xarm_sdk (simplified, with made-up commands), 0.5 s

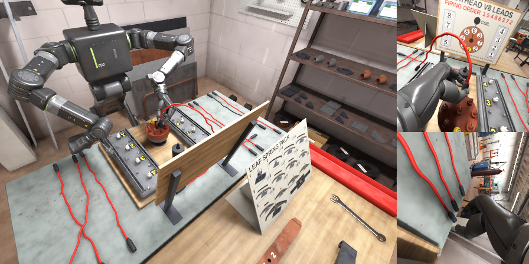R 390 -329 49, -64 -2 -77, 3 -100 0, 17, tips 15 25 124, 15 70 126, 6 44 75, -10 40 67, -21 39 60. L 591 12 183, 36 -69 -63, -90 -43 -5, 2, tips 16 -35 124, 16 -60 126, 7 -45 63, -10 -43 56, -22 -41 51. Base. Camera 1202 -326 764, -53 50 -68, 66 75 5
right.set_servo_cartesian([390.3, -329.5, 49.0, -180.0, 39.8, 1.5])
right.set_gripper_position(153)
right.move_thumb(15.1, 24.5, 123.9)
right.move_index(14.9, 69.9, 125.8)
right.move_middle(6.3, 43.6, 74.7)
right.move_ring(-9.9, 40.0, 66.6)
right.move_little(-21.5, 39.2, 60.0)
left.set_servo_cartesian([591.1, 11.8, 183.3, -175.8, -50.6, -67.9])
left.set_gripper_position(19)
left.move_thumb(15.8, -35.1, 123.7)
left.move_index(16.1, -59.5, 125.6)
left.move_middle(6.6, -45.0, 62.8)
left.move_ring(-10.0, -42.6, 55.6)
left.move_little(-21.8, -41.3, 50.5)
base.move(0.0, 0.0, 0.0)

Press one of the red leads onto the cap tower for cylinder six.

right.set_servo_cartesian([390.6, -329.7, 48.8, -180.0, 39.9, 1.5])
right.move_thumb(15.2, 24.3, 124.0)
right.move_index(15.4, 69.7, 124.9)
right.move_middle(5.9, 43.9, 74.5)
right.move_little(-21.3, 39.2, 60.1)
left.set_servo_cartesian([589.6, 10.1, 163.9, -175.7, -50.6, -67.9])
left.set_gripper_position(0)
left.move_thumb(20.1, -68.0, 107.2)
left.move_index(23.1, -22.5, 104.5)
left.move_middle(6.6, -45.1, 62.7)
left.move_ring(-10.5, -42.1, 55.8)
left.move_little(-21.2, -40.9, 50.9)
